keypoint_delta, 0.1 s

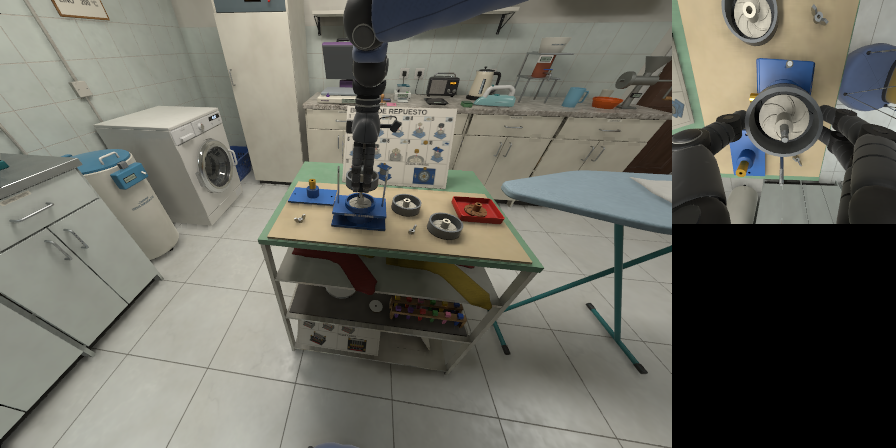R 77 306 597, 0 100 -1, -15 -1 -99, 88, tips 0 -57 177, 15 53 178, -15 53 178. Base. Camera 464, 0 63 78, 100 0 0

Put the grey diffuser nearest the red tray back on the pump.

R500532500498501487502501515t500517499i500487499m500486499 B500500500
